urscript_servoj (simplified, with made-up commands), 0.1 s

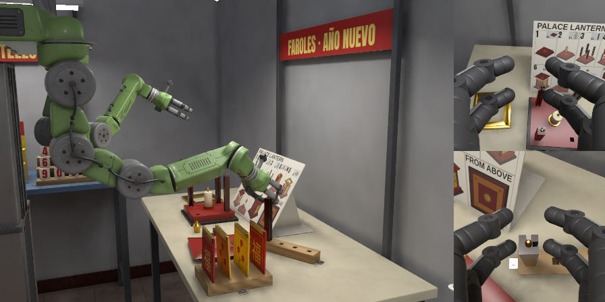R joints -5 -3 50 55 42 -68 79, 692 -60 186, 66 39 -65, 51 -86 0, 29, tips 18 -23 147, 18 22 147, -18 22 147, -18 -22 147. L joints 46 -24 91 65 69 -100 88, 546 451 434, 87 0 -50, 0 -100 0, 29, tips 18 22 147, 18 -22 147, -18 -23 147, -18 23 146. Torso joints 786. Base. Camera 76 -1325 576, 34 93 -17, 94 -35 -2
right: servoj([-0.0871, -0.0482, 0.8813, 0.9580, 0.7279, -1.1849, 1.3747])
right: rq_move(196)
right: set_thumb([0.018, -0.023, 0.147])
right: set_index([0.018, 0.022, 0.147])
right: set_middle([-0.018, 0.022, 0.147])
right: set_ring([-0.018, -0.022, 0.147])
left: servoj([0.7979, -0.4208, 1.5906, 1.1260, 1.2110, -1.7424, 1.5389])
left: rq_move(197)
left: set_thumb([0.018, 0.022, 0.147])
left: set_index([0.018, -0.022, 0.147])
left: set_middle([-0.018, -0.023, 0.147])
left: set_ring([-0.018, 0.023, 0.146])
set_torso([0.786])
set_base([0.000, 0.000, 0.0000])

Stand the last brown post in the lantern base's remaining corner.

right: servoj([-0.0871, -0.0487, 0.8818, 0.9584, 0.7279, -1.1855, 1.3755])
right: rq_move(204)
right: set_thumb([0.018, -0.020, 0.147])
right: set_index([0.018, 0.018, 0.147])
right: set_middle([-0.018, 0.019, 0.147])
right: set_ring([-0.018, -0.019, 0.147])
left: set_thumb([0.018, 0.023, 0.146])
left: set_index([0.018, -0.022, 0.146])
left: set_middle([-0.018, -0.023, 0.146])
set_base([0.000, 0.000, -0.0001])
